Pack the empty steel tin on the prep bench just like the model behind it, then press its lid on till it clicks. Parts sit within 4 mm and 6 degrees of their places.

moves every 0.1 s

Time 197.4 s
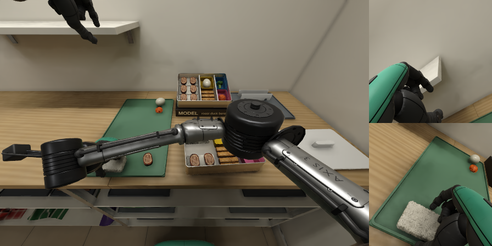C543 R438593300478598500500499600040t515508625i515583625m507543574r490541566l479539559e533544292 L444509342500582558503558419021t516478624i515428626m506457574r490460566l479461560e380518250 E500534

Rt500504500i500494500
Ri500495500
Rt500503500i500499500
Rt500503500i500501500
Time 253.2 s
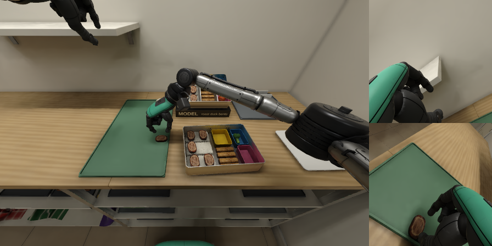C542 R477585330499600498400499494020t515522624i515570625m506544574r490540566l479539559e573547294 L444510342500582558503558419020t516478624i515428626m506457574r490460566l479461560e380518250 E500534

R500496500t500504500i500496500
R500492500
R500488499t500504500i500496500
R500487499t500497500i500505500
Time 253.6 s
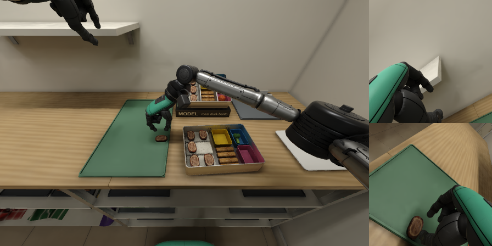C542 R477582330499600499400499494014t515526624i515566625m506544574r490540566l479539559e573546294 L444510342500582558503558419020t516478624i515428626m506457574r490460566l479461560e380518250 E500534

R499491500t500491500i500511500
R497496501t500485500i500516500
R497499501t500485500i499515500
hold
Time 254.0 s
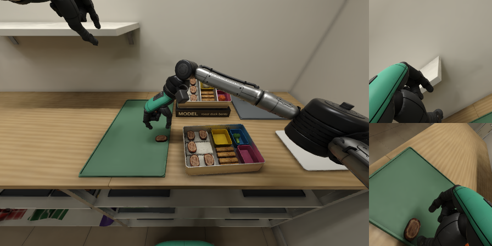C542 R476580331499600498400499494034t515513624i515581625m506544575r490540566l479539559e572545295 L444510342500582558503558419020t516478624i515428626m506457574r490460566l479461560e380518250 E500534

hold
Ri500501500
R500500500
R502505500
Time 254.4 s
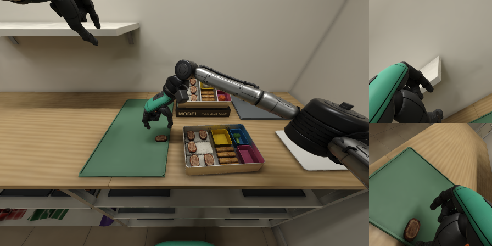C542 R476580331499600499400499494041t515508624i515585625m506544575r490540566l479539559e572545295 L444510342500582558503558419020t516478624i515428626m506457574r490460566l479461560e380518250 E500534

R504512499501500502500
R503519499
R502522500
R500523500
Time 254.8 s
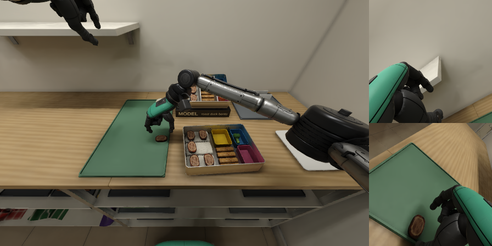C542 R477587331497600499400497494041t515508624i515585625m506544575r490540566l479539559e574549294 L444510342500582558503558419020t516478624i515428626m506457574r490460566l479461560e380518250 E500534

R500524500
R500520500
R500513500
R500506500
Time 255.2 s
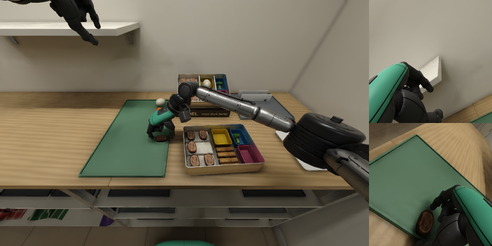C542 R477595331497600499400497494041t515508624i515585625m506544575r490540566l479539559e574553293 L444510342500582558503558419020t516478624i515428626m506457574r490460566l479461560e380518250 E500534

hold
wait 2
R500500499
Rt500504500i500497500e500496501
R500501500t500506500i500495500
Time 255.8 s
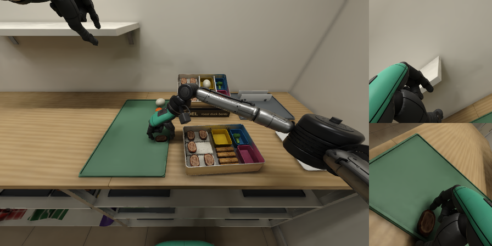C542 R477595330497600499400497494041t515509624i515585625m506544575r490540566l479539559e574553293 L444510342500582558503558419020t516478624i515428626m506457574r490460566l479461560e380518250 E500534

Ri500495500
Rt500504500i500495500
Rt500499500i500495500
hold
Ri500495500
hold
Ri500495500
Ri501495500
Ri501495500
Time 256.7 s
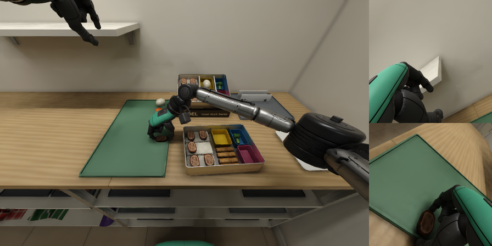C542 R477596331497600499400497494035t515511624i514579625m506544575r490540566l479539559e574552293 L444510342500582558503558419020t516478624i515428626m506457574r490460566l479461560e380518250 E500534

Ri501495500
hold
Ri500495500
hold
Rt500503500i500497500m500500499
Rm500500498r500500498l500500499
hold
Rm500500498l500500498
R501501500r500501499
Rt500502500
R501500500
R501495500r500500499
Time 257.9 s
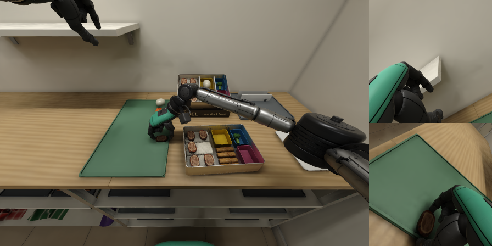C542 R477595331497600499400497494034t515513624i514579626m506544572r490541564l478539557e574552293 L444510342500582558503558419020t516478624i515428626m506457574r490460566l479461560e380518250 E500534

R501488500500500499500t500502500i501496499
R500479500500500498500
R499473500t500501500
R499477500t500502500i500498500
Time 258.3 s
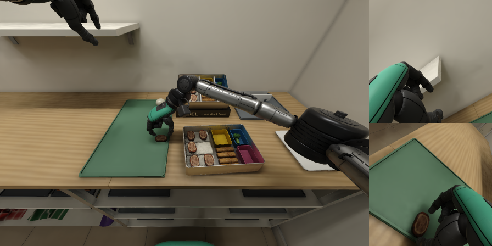C542 R477588331499600499400499494030t515514624i515575625m506544572r490541563l478539557e573549294 L444510342500582558503558419020t516478624i515428626m506457574r490460566l479461560e380518250 E500534

R500487500
Rt500503500i500498501m500500503r500500503l500500502
Rt500505500i500496500
Ri500496500m500500502
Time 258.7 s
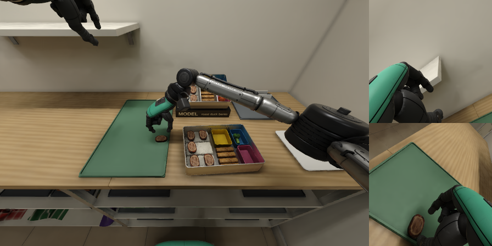C542 R477585331499600499400499494026t515517624i515573625m506544574r490540565l478539559e573548294 L444510342500582558503558419020t516478624i515428626m506457574r490460566l479461560e380518250 E500534

Rt500505500i500495500
Rt500504500i500496500
Rt500504500i500496500
Rt500504500i500495500
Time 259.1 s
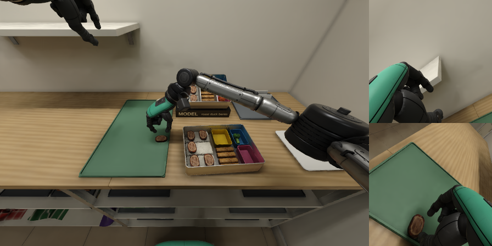C542 R477585331499600499400499494018t515523624i515568625m506544574r490541566l478539559e573548294 L444510342500582558503558419020t516478624i515428626m506457574r490460566l479461560e380518250 E500534

R500498500t500504500
R500494500t500504500i500495500
R500490500t500504500i500495500
R500487499t500504500i500495500
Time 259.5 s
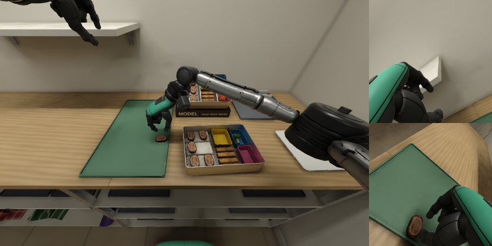C542 R477583331499600499400499494011t515527624i516563626m506544574r490541566l478539559e573547294 L444510342500582558503558419020t516478624i515428626m506457574r490460566l479461560e380518250 E500534

R499488499t500495500i500508500
R497493500500498500500t499489500i499515500
R496498500t499483500i499520500
R498500500500498500500t500484500i500517500
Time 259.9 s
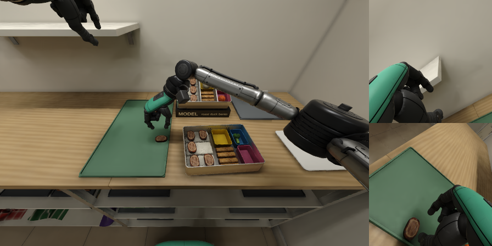C542 R476580331499600499400499492026t515519625i515575626m506544574r490541566l478539559e571546295 L444510342500582558503558419020t516478624i515428626m506457574r490460566l479461560e380518250 E500534

Ri500510500
hold
hold
R502506499499501501500
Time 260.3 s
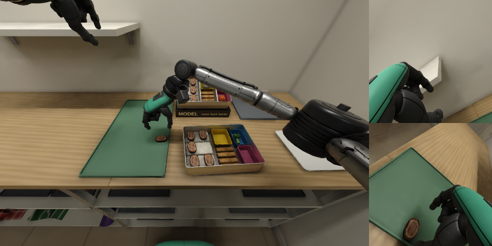C542 R476580331499600499400499491041t515508625i515585626m506544574r490541566l478539559e571546295 L444510342500582558503558419020t516478624i515428626m506457574r490460566l479461560e380518250 E500534

R503513498
R503520499
R501522500
R501524500
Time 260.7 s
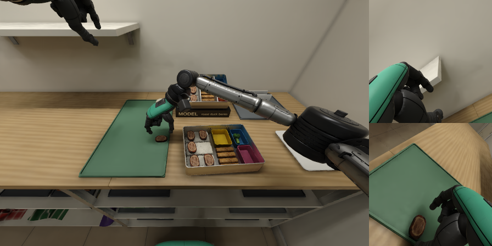C542 R477587330498600498400498492041t515508625i515585626m506544574r490541566l478539559e572550294 L444510342500582558503558419020t516478624i515428626m506457574r490460566l479461560e380518250 E500534

R500523499
R500519499
R500513500
R500506500e501500500
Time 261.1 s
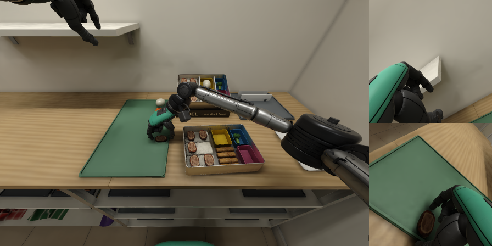C542 R477595330498600498400498492041t515508625i515585626m506544574r490541566l478539559e573554293 L444510342500582558503558419020t516478624i515428626m506457574r490460566l479461560e380518250 E500534

R500502500e502498500
hold
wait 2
R500500500t500503500i500499500
Rt500506500i500496500
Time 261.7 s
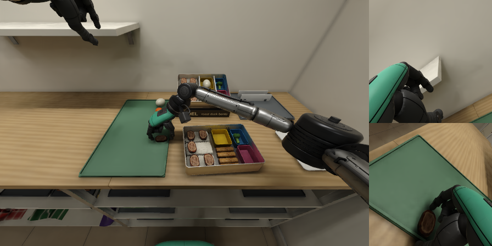C542 R477595330498600498400498492041t515508625i515585626m506544574r490541566l478539559e573553293 L444510342500582558503558419020t516478624i515428626m506457574r490460566l479461560e380518250 E500534

hold
Rt500504500
Rt500499500i500496500
Rt500498500i500496500
Ri500496500
Ri500496500
Ri500495500
hold
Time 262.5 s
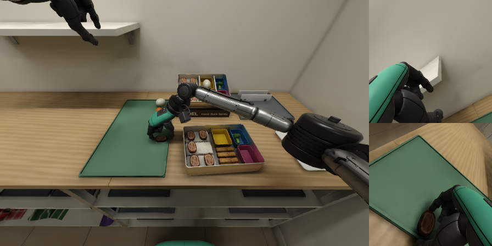C542 R476595330498600498400498492037t515510625i515580626m506544574r490541566l478539559e573553293 L444510342500582558503558419020t516478624i515428626m506457574r490460566l479461560e380518250 E500534

Ri500495500
Ri500494500
hold
Ri501493500
Ri501493500
Rt500501500i501497499
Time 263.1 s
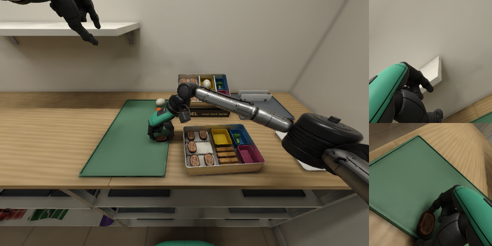C542 R476595330498600498400498492035t515510625i515577626m506544574r490541566l478539559e573553293 L444510342500582558503558419020t516478624i515428626m506457574r490460566l479461560e380518250 E500534

Rt500502500i500496499m500500499r500500499l501500499
Ri500496499m500500498r500500498
hold
Rm500500498l500500499
Rr500500499
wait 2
